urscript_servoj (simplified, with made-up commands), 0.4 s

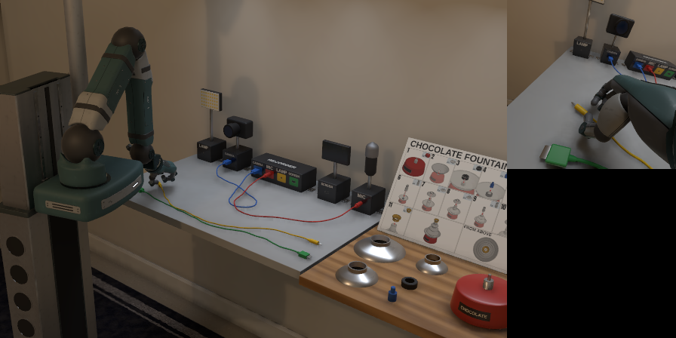R joints -88 40 139 -46 39, 44 448 16, -37 27 -89, 53 85 4, 11, tips 17 29 106, 17 65 108, 7 44 74. Torso joints 602. Base. Camera 1153 -1477 946, -34 86 -37, 93 37 1
servoj([-1.5333, 0.7046, 2.4273, -0.8015, 0.6786])
rq_move(226)
set_thumb([0.017, 0.029, 0.106])
set_index([0.017, 0.065, 0.108])
set_middle([0.007, 0.044, 0.074])
set_torso([0.602])
set_base([0.000, 0.000, 0.0000])

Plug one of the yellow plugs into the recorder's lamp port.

servoj([-1.5579, 0.7837, 2.3737, -0.8251, 0.6754])
rq_move(225)
set_thumb([0.018, 0.028, 0.107])
set_base([0.000, 0.000, 0.0001])
